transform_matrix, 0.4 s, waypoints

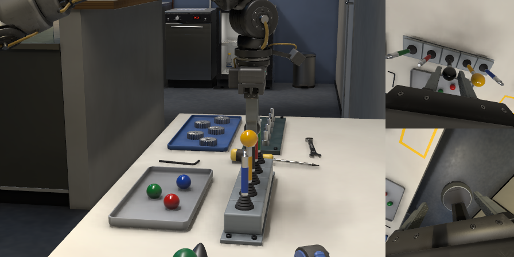R 457 19 272, 0 0 -100, 0 -100 0, 110. L 534 590 161, 0 0 -100, 73 -69 0, 40. Camera 1467 -194 456, -80 55 -24, 57 82 -1
right matrix: 1.000 0.001 -0.001 0.457 0.001 -1.000 -0.001 0.019 -0.001 0.001 -1.000 0.272; gripper: 0.110
left matrix: 0.686 0.728 -0.001 0.534 0.728 -0.686 0.005 0.590 0.003 -0.004 -1.000 0.161; gripper: 0.040

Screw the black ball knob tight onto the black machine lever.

right matrix: 1.000 0.000 0.000 0.457 0.000 -1.000 0.000 0.019 0.000 0.000 -1.000 0.272
left matrix: 0.854 0.521 -0.002 0.534 0.521 -0.854 0.005 0.590 0.001 -0.005 -1.000 0.161; gripper: 0.000
